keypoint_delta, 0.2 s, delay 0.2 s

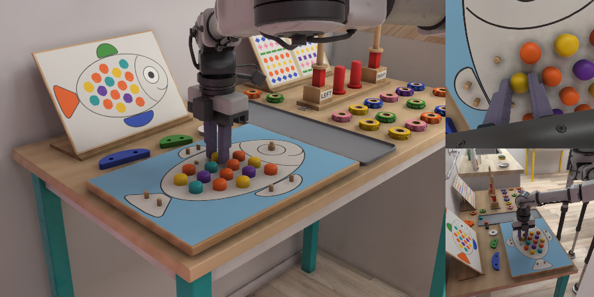R -13 397 899, -1 100 0, 69 1 -73, 23. Base. Camera 1200, 0 40 92, 100 1 0

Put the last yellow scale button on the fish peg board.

R500500500490500511510500489 B500500500
